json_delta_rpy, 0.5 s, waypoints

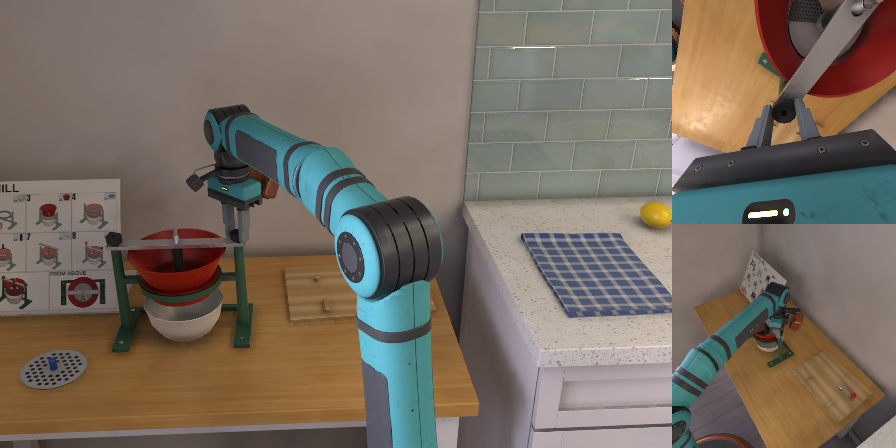R 667 181 230, 0 0 -100, 80 60 0, 30. Camera -682 284 902, 88 -20 -44, -23 -97 0

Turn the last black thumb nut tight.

{"arm": {"position": {"x": 1.6, "y": -1.1, "z": -0.5}, "rotation": {"roll": 0.0, "pitch": -0.1, "yaw": -73.0}, "grip": 0.22}}
